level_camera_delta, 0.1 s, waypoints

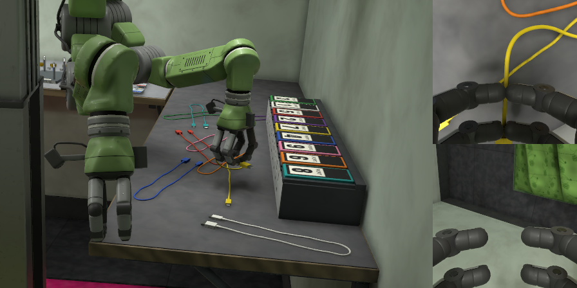R -116 393 715, 12 91 -39, -10 40 91, 26, tips 18 -21 130, 18 21 130, -18 21 130, -18 -21 131. L 78 466 1275, 2 100 -1, 66 0 75, 0, tips 18 7 131, 18 -7 131, -18 -8 130, -18 8 130. Base. Camera 523, 3 31 95, 100 -8 0

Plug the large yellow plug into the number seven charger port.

R500499500500501500499t500500500i500500500m500500500r500500500 L500510540500446498500t500496497i500507496m500506497r500494497 B500500500
